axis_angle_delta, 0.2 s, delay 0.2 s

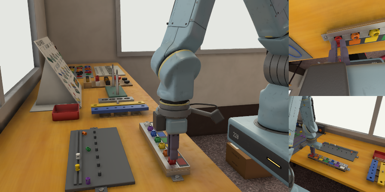R 444 138 45, 1 0 -100, -1 -100 0, 8. Base. Camera 626 693 321, -20 -95 -24, -98 21 -1

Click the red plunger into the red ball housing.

position: 0.0 0.0 0.1; rotation: 0.99 0.03 -0.10 0.1; gripper: 0.0
base: 0.0 0.0 0.0
